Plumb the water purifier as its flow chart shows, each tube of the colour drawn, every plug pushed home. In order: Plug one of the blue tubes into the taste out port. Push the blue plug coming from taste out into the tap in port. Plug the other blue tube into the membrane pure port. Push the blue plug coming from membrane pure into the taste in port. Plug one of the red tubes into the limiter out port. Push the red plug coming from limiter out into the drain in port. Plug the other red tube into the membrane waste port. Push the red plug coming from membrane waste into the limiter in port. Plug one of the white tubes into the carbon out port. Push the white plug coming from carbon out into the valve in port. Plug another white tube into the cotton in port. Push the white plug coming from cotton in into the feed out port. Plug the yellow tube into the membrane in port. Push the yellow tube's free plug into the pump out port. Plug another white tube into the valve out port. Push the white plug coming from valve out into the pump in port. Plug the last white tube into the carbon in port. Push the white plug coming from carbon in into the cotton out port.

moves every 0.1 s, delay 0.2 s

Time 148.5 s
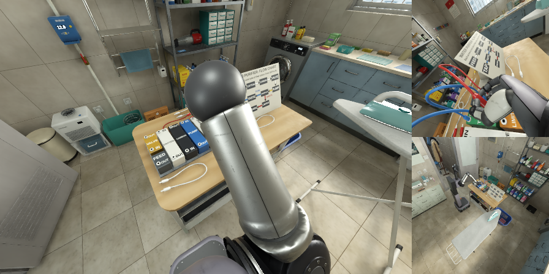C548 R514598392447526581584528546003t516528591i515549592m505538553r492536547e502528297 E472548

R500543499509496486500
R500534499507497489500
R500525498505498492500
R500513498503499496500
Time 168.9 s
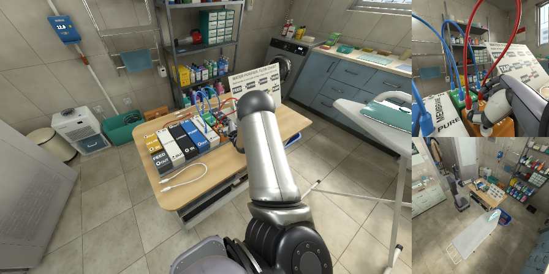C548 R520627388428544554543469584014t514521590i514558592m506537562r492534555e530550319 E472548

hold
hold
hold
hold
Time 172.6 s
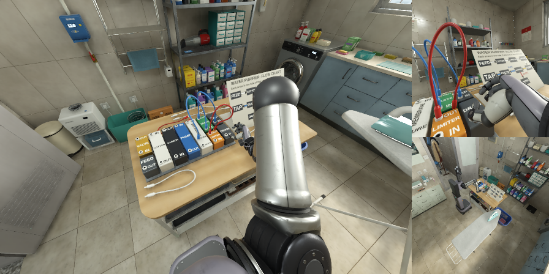C548 R532619370428544554543468584010t514524590i514555592m505537562r492534556e537539315 E472548

hold
hold
R498499502500497500500
R497499505500494500500
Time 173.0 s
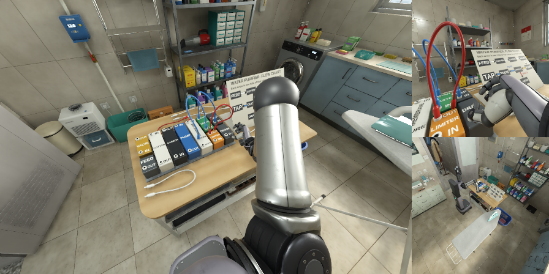C548 R532620370428544553544469584010t514524590i514555592m505537562r492534556e537540315 E472548

R495500510501489500500
R494499513501485500500
R493499515502482501500
R493499515501480501500
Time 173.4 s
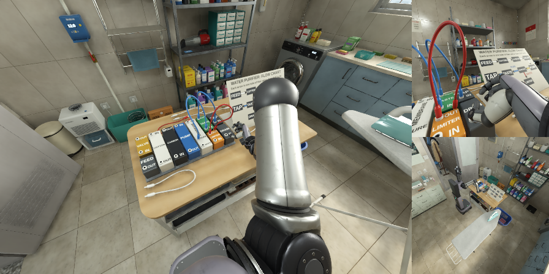C548 R531620372425544549538469587010t514524590i514555592m505537562r492534556e537541315 E472548

R493499515501479501500
R493499515501478500500
R493499514501478500500
R493500514502478500500
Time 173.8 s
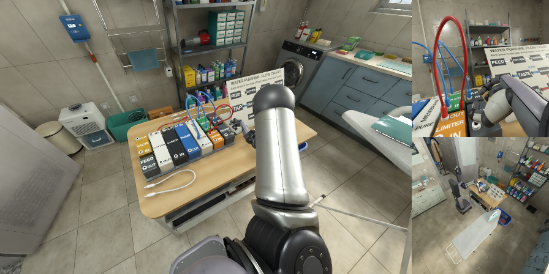C548 R529619377415542532518468593010t514524590i514555592m505537562r492534556e539546318 E472548

R492501515501479501500
R491504516501480501500
R490511517501483501500
R490518517501487501500
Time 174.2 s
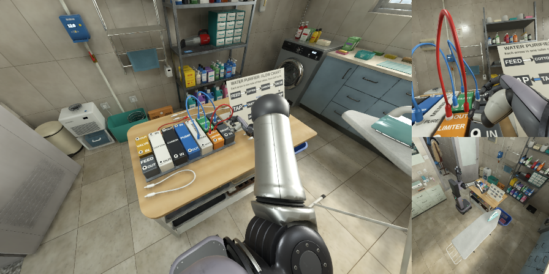C548 R526620381410542509494466594010t514524590i514555592m505537562r492534556e541554320 E472548

R491522515501491500500
R493520511
R495512506500498500500
R497505502
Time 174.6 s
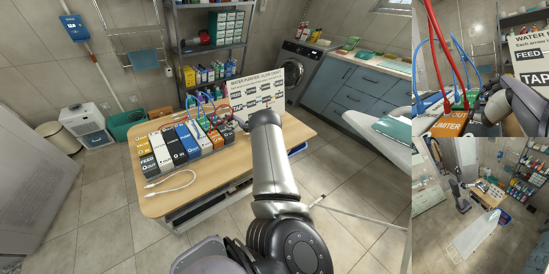C548 R523625387409541493477466591010t514524590i514555592m505537562r492534556e542568322 E472548

hold
hold
hold
R492501498
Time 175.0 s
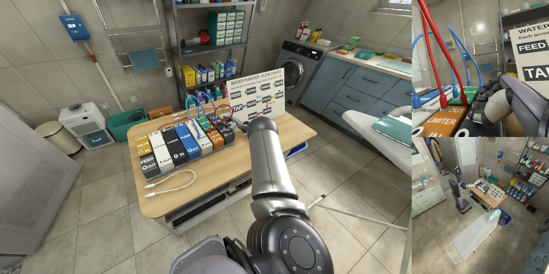C548 R522629388409541491475466591010t514524590i514555592m505537562r492534556e543573323 E472548

R485503497500500499500
R477504495
R475503495499500499500
R479502494
R486500495
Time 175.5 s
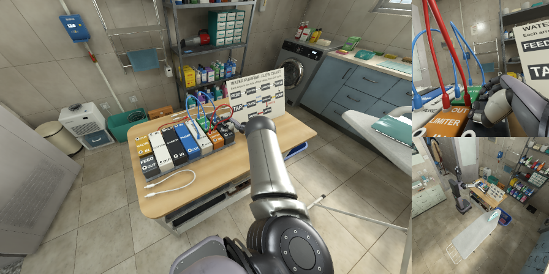C548 R518630388409541491475466591010t514524590i514555592m505537562r492534556e540572323 E472548

R493499497
hold
R499499499
Rt500504500i500496500
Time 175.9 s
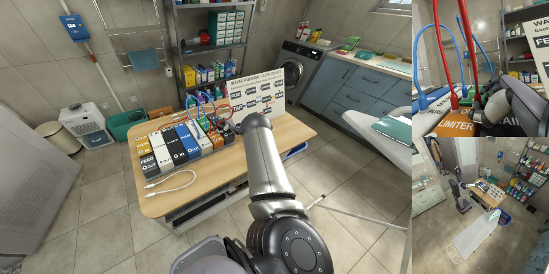C548 R512630387409541491475467591010t514524590i514555592m505537562r492534556e537570323 E472548

Rt500505500i501495500
Ri501495500
Ri501495500
Rt500498500i500498499
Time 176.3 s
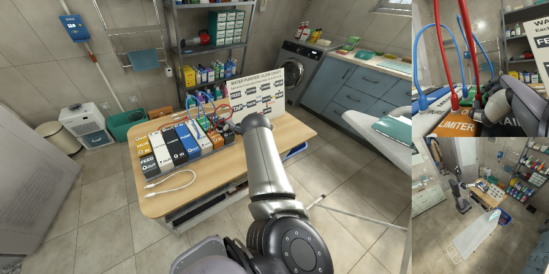C548 R512630387409541490475467591006t514526590i515553592m505537562r492534556e537570323 E472548

Rt500501498i500497497m500500499r500500498
Rt501504497i501495496m500500497
Rt501505497r500500497
Rt501506498i501495498m500500497
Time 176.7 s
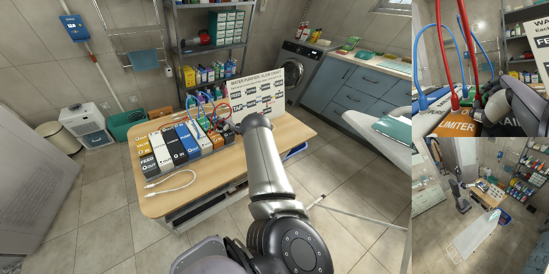C548 R512630387409541490475467591005t514526590i515550591m505537562r492534555e537570323 E472548

Rm500500497r500500498
Rr500500498
Ri501494498m500500497r500500498
hold
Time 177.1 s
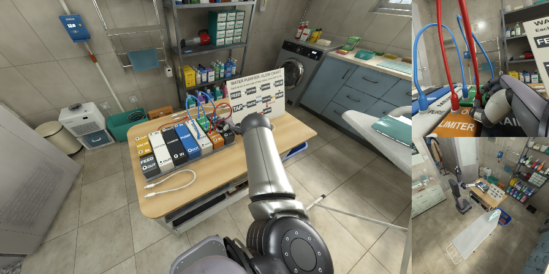C548 R512630387409541490475467591004t515527590i515550591m505537558r492534552e537570323 E472548

Rt501506498m500500498r500500498
Rm500500498r500500498
hold
hold
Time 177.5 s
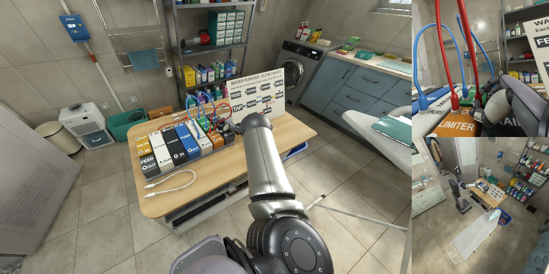C548 R512630387409541490475467591004t515527590i516549592m505537555r492534550e537570323 E472548

R500498498t501507497m500501499r500501499
hold
hold
R499499499
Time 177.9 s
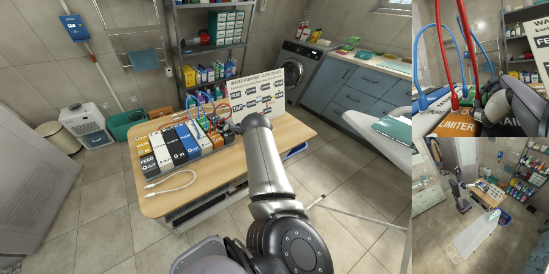C548 R512630386409541490475467591004t515527590i516549592m505537553r492534548e537570323 E472548

Rr500501499
hold
hold
hold
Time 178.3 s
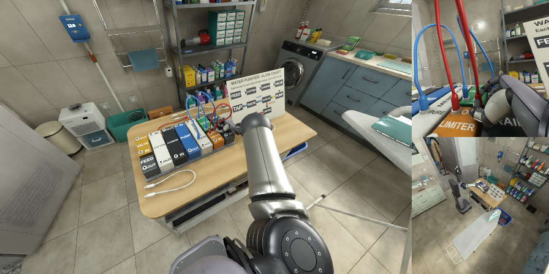C548 R512630386409541490475467591004t515527590i516549592m505538553r492536547e537570323 E472548

R500494498t501511495i501490495
R500488498t502516491i503485491m500500501
R502479496498499498500t502517490i503484490
R504471495496498495500t503518490i504483490m500500499
R509467491493497491500t502518490m500500499
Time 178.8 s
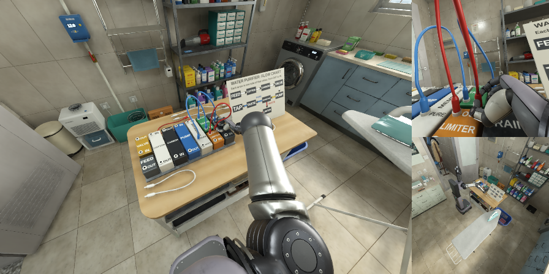C548 R512628386410541490475467591004t515527590i515549592m505538553r492536547e537568323 E472548

R513468487490495488500i503483489
R518477484488493485500
R520489482487490484500
R521502482489489485500
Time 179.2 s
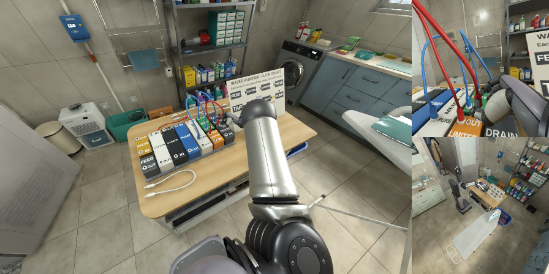C548 R516618383415550483469478592004t514527591i515549592m505538553r492536547e535557321 E472548

R520510482491490487500
R517512485494493491500
R512511489496495494500
R507506493
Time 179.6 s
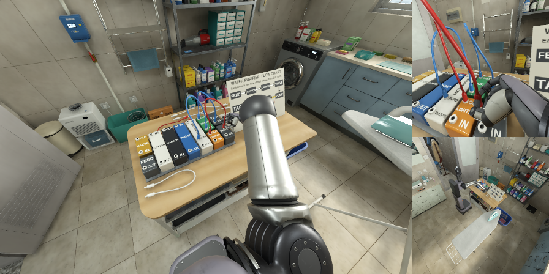C548 R523619377427560467456496590004t514527591i516549593m505538553r492536547e533554321 E472548

R503503496
hold
hold
hold
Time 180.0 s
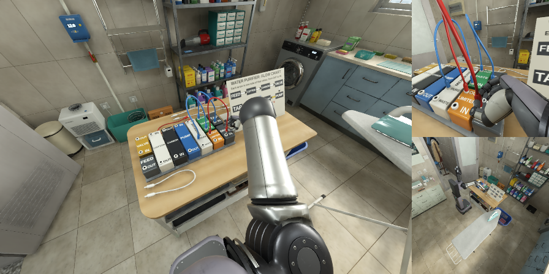C548 R526622374431562463453500588004t514527591i516549593m505538553r492536547e534555321 E472548

R500504500498500503500
R501509500495500505500
R502512500494500506500
R501511500
R501508499498500503500
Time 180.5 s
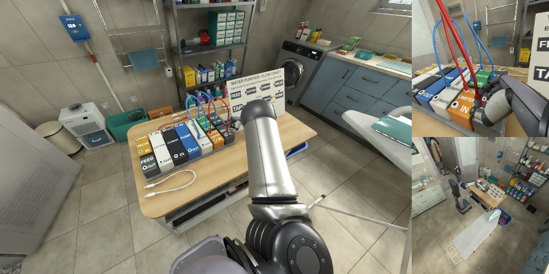C548 R526624375429558461453502588004t514527591i516549593m505538553r492536547e535557322 E472548

R499506499
hold
hold
hold
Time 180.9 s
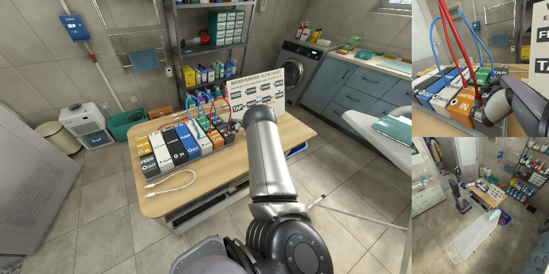C548 R526627375427554459453502588003t514528591i516549593m505538553r492536547e537562322 E472548

hold
hold
hold
R499502498502500500500t504521487i504481486
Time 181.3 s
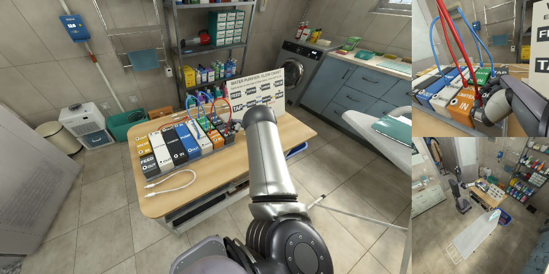C548 R526627375426554459453502588003t514528591i516549593m505538553r492536547e537562323 E472548

R499503498503500501500t505525482i505477481
R499505498505500502500t505526481i505477480
R500506498505500503500
R501506498505500503500i506476480
R502505499505500502500
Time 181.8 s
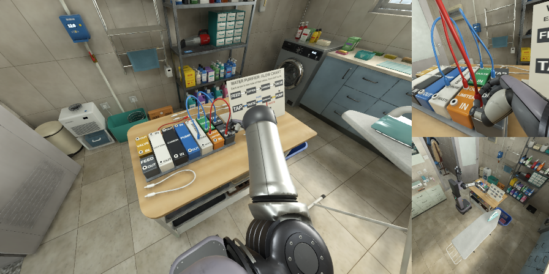C548 R526627375426554461453499588003t515528591i516549592m505538553r492536547e538563323 E472548

R502506499504500502500
R502507498504500501500
R501507497503500502500
R500507497503501501500
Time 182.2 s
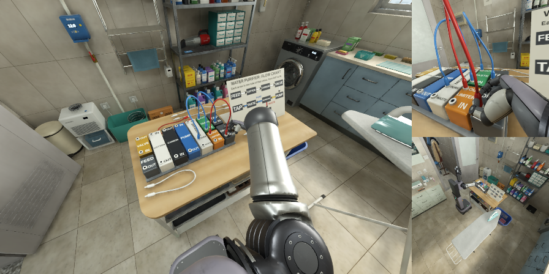C548 R526628375424554464453491588003t517528591i515549592m505538553r492536547e539564323 E472548

R500508496503501501500
R500508496503500501500
R500508496503500501500
R501509496502500501500
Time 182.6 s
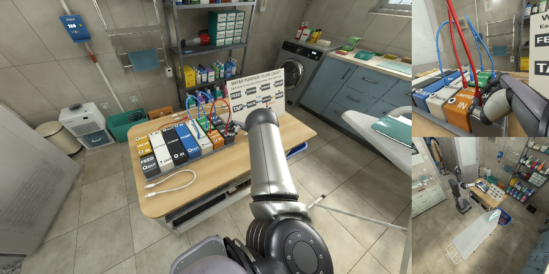C548 R526629375422554467453486587002t519529590i515549592m505538553r492536547e540565323 E472548

R501509497
R502510497500500500500
R501509498500500500500
R501509498t498522484i506475480
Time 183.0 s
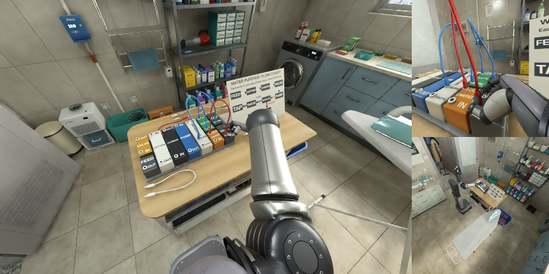C548 R526629375421553469453481587001t520530590i515550592m505538553r492536547e541566323 E472548

R502508498501500500500
R502508497502501500500
R503508497503501501500
R503508497502501501500
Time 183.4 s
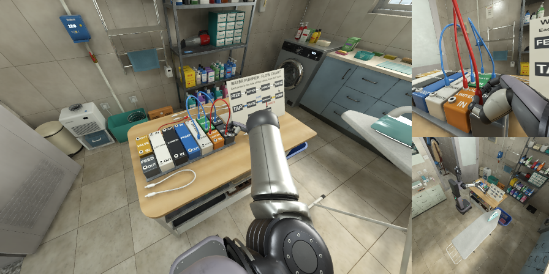C548 R526630375421553470453480586000t521531589i515550592m505538553r492536547e541567323 E472548

R503508497501500501500
hold
hold
hold
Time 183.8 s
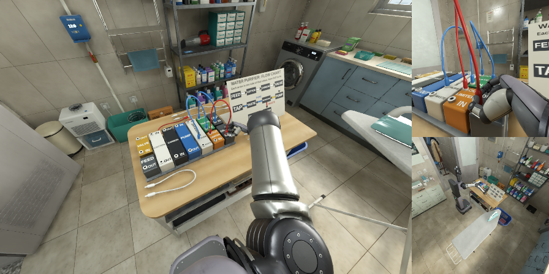C548 R526630375420553472454475585000t521531589i515550592m505538553r492536547e542567323 E472548

R502504499493500495500
R503502500487500492500
R504500501486500492500
R505499501489501494500
